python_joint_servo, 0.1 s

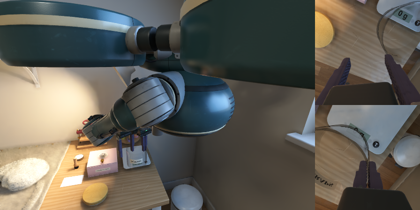R joints 22 37 -47 102 41 -91 62, 283 -186 133, 0 0 -100, -31 -95 0, 3. L joints 56 -2 -79 77 54 -92 60, 297 -45 194, 0 -1 -100, -26 -96 1, 58. Torso joints 698. Camera -138 454 647, 44 -84 -30, -88 -47 2
right.servo_j([0.389, 0.645, -0.815, 1.788, 0.718, -1.593, 1.087])
right.gripper.move(0.003)
left.servo_j([0.973, -0.034, -1.385, 1.347, 0.943, -1.606, 1.045])
left.gripper.move(0.058)
torso.move(0.698)

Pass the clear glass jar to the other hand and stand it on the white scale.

right.servo_j([0.406, 0.656, -0.756, 1.669, 0.746, -1.540, 1.083])
right.gripper.move(0.000)
left.servo_j([0.952, 0.175, -1.356, 1.630, 0.968, -1.677, 1.089])
left.gripper.move(0.064)
